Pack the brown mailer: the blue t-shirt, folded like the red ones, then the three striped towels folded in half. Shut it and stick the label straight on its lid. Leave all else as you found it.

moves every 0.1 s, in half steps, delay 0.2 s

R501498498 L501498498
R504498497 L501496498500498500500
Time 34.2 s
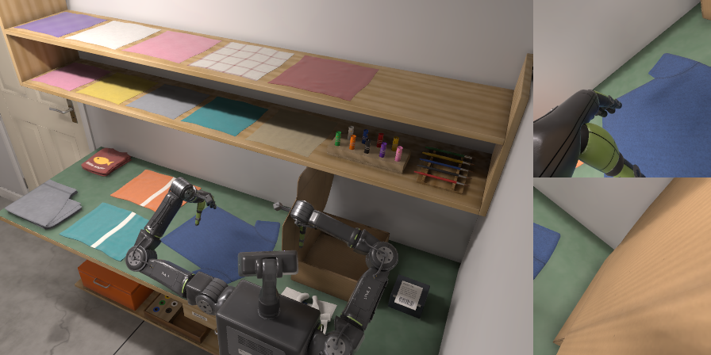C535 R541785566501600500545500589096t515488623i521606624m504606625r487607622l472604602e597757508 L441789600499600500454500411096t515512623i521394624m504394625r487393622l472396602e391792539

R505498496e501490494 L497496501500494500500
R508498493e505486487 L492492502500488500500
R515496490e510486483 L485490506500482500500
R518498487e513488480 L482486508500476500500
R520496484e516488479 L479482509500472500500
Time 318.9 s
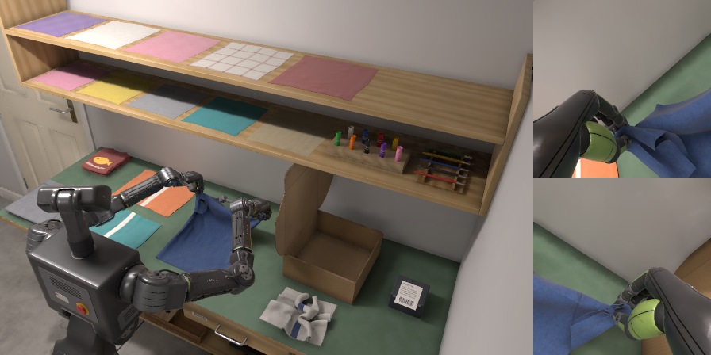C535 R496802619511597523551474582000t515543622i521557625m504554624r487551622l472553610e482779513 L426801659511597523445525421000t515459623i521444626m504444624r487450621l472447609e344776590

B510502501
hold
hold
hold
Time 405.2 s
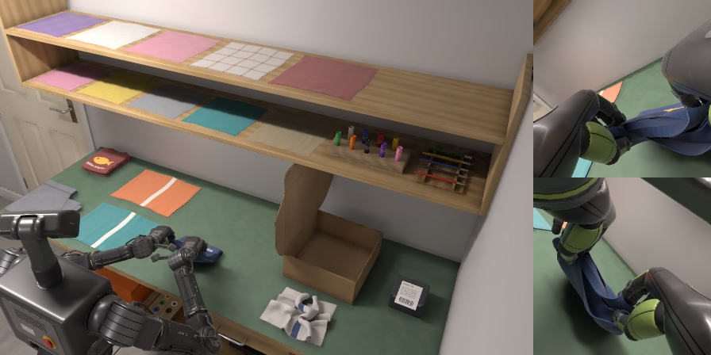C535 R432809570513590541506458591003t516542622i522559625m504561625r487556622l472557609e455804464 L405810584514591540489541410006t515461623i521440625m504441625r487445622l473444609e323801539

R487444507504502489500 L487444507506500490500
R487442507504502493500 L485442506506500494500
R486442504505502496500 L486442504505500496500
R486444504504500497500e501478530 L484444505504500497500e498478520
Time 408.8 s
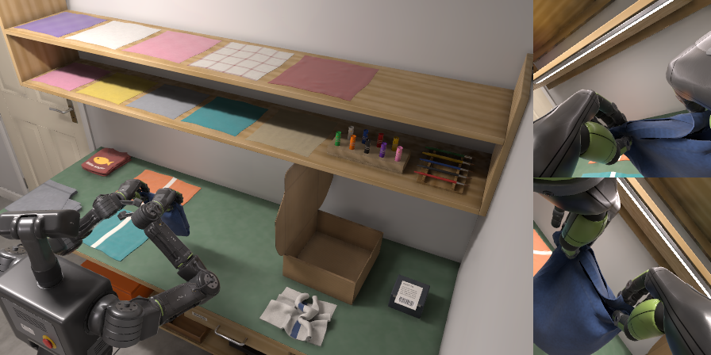C535 R415757575527581552501446584003t516542622i522559625m504561625r487556622l472557609e452777494 L388757588527581552496555417005t515460623i521440625m504441625r487445622l473444609e320785552

L498498499500498500500e556548453
Le558544450
L498498499e560538446
Le562534443
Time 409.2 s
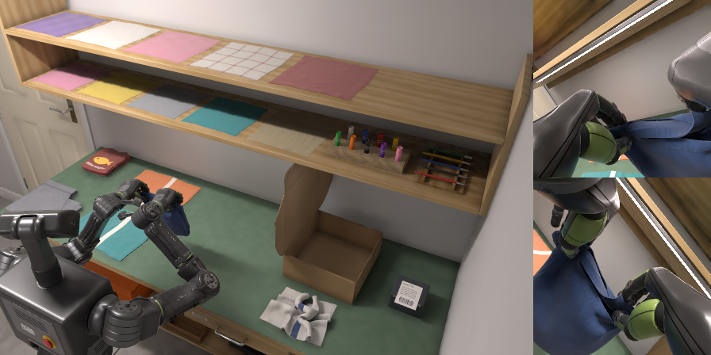C535 R415756575527581552501446584003t516542622i522559625m504561625r487556622l472557609e452777494 L388757588527581552496555417005t515460623i521440625m504441625r487445622l473444609e332795543

L497498498e562528443
Le540516461
L499498497500498500500
L498498499
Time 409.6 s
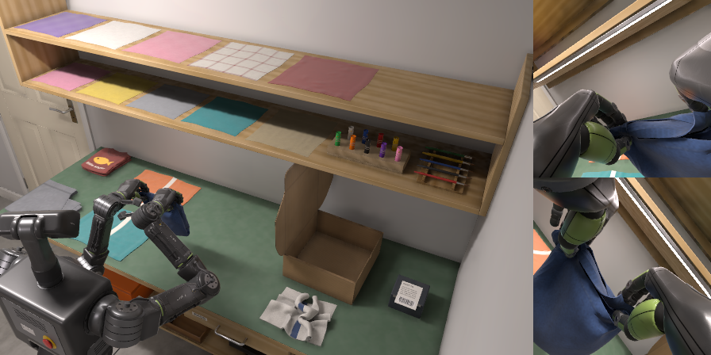C535 R415757575527581552501446584003t516542622i522559625m504561625r487556622l472557609e452777494 L388757588527581552495555417005t515461623i521440625m504441625r487445622l473444609e344801532

hold
hold
hold
Re481520501
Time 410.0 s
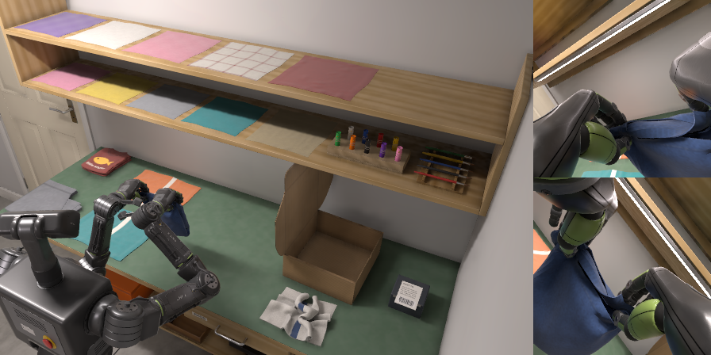C535 R415757575527581552501446584003t516542622i522559625m504561625r487556622l472557609e452777494 L388757588527581552496555417005t515460623i521440625m504441625r487445622l473444609e344801532

R499496497e457542503
Re445550504
Re441548504
Re449538501
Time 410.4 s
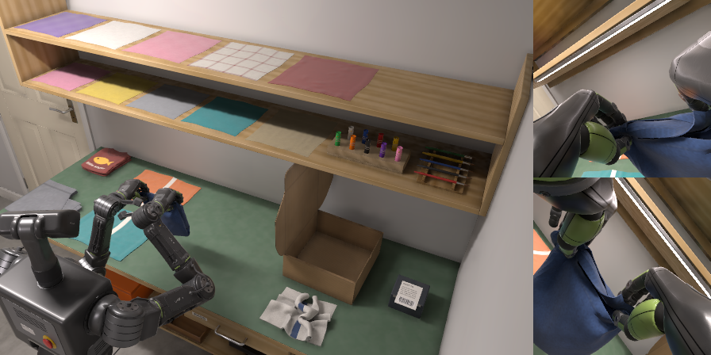C535 R415756575526581552501446584003t516542622i522559625m504561625r487556622l472557609e445784494 L388757588527581552496555417005t515460623i521440625m504441625r487445622l473444609e344801532

R499498497
hold
hold
hold
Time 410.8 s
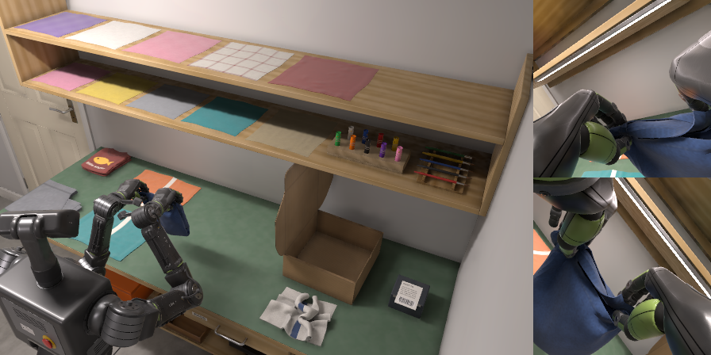C535 R415756575527581552501446584003t516542622i522559625m504561625r487556622l472557609e438788495 L388757588527581552496555417005t515460623i521440625m504441625r487445622l473444609e344801532

R499498497
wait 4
B500497500
B500492500
B500486500
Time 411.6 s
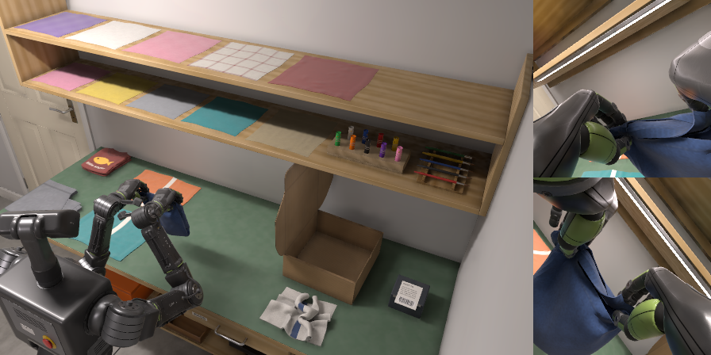C535 R415756575527581552501446584003t516542622i522559625m504561625r487556622l472557609e439788494 L388757588527581552496555417005t515460623i521440625m504441625r487445622l473444609e344801531

B500479500
B500473500
B500467500
B500463500
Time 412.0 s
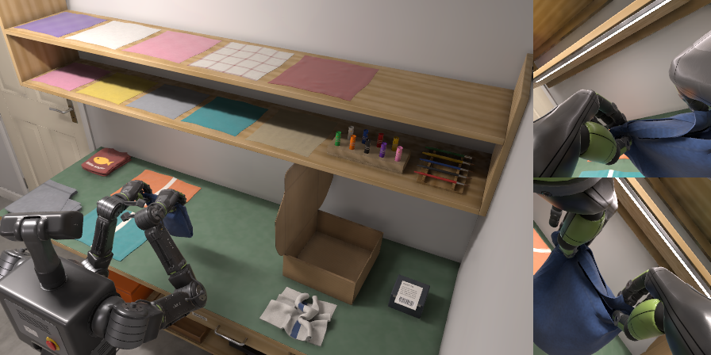C535 R421756572527581552501446584003t516542622i522559625m504561625r487556622l472557609e446788490 L394757585527581552496555417005t515460623i521440625m504441625r487445622l473444609e352800527

B501457500
B501453500
B500448500
B500444500
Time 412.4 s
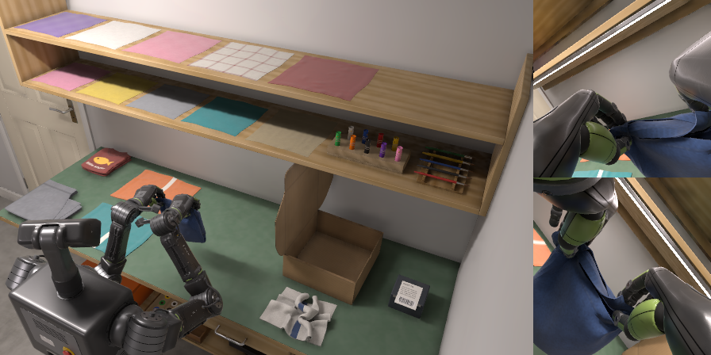C535 R436756564527581552501446584003t516542622i522559625m504561625r487556622l472557609e463788483 L410757577527581552496555417005t515460623i521440625m504441625r487445622l473444609e368801519

B501440500
B501438500
B500435500
B500433500
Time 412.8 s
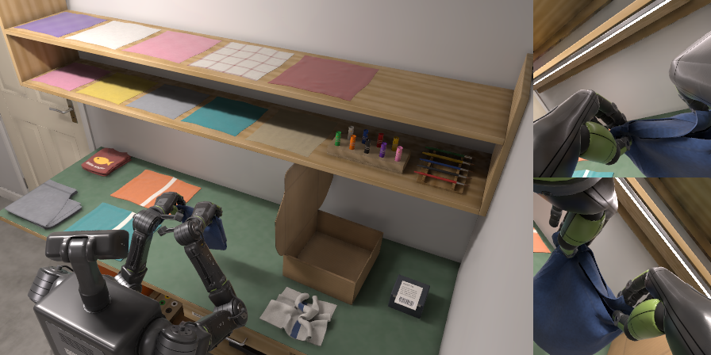C535 R458756553527581552501446584003t516542622i522559625m504561625r487556622l472557609e485788471 L432757566527581552496555417005t515460623i521440625m504441625r487445622l473444609e391801508

B500432500
B501431500
B501431500
B501432500
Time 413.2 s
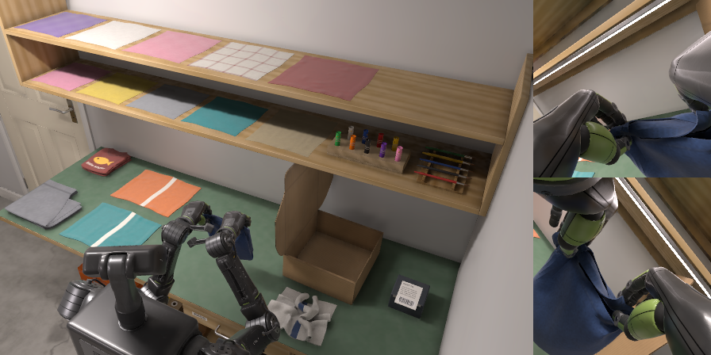C535 R484756540527581552501446584003t516542622i522559625m504561625r487556622l472557609e512788458 L458757553527581552496555417005t515460623i521440625m504441625r487445622l473444609e417801495

B500432500
B500434501
B500435501
B501438500
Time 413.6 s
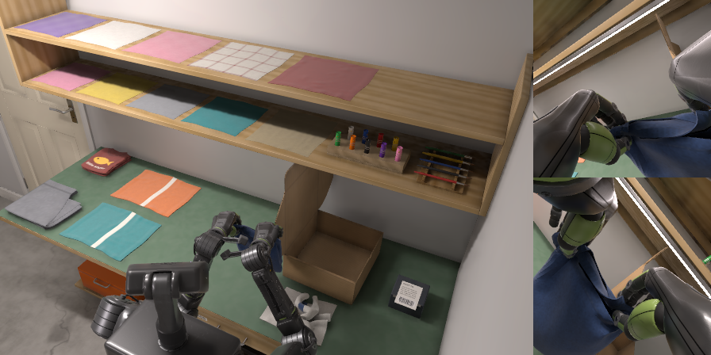C535 R511757527527581552501446584003t516542622i522559625m504561625r487556622l472557609e538788445 L485757540527581552496555417005t515460623i521440625m504441625r487445622l473444609e443801482

B501442500
B501445500
B500449500
B500454500
